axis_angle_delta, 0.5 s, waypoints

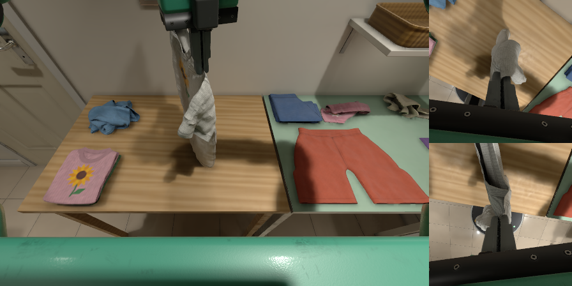R 449 25 414, 0 1 -100, 34 -94 -1, 2. L 674 110 415, 1 1 -100, 34 -94 -1, 2. Base. Head 0 53. Camera 130 0 592, 60 0 -80, 0 -100 0

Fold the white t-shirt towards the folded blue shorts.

right position: -0.3 -4.7 1.0; rotation: -0.05 -0.12 0.99 20.2; gripper: 0.1
left position: -4.6 2.6 1.1; rotation: -0.05 -0.12 0.99 20.2; gripper: 0.0
base: 0.0 0.0 0.0
head: -0.1 0.0
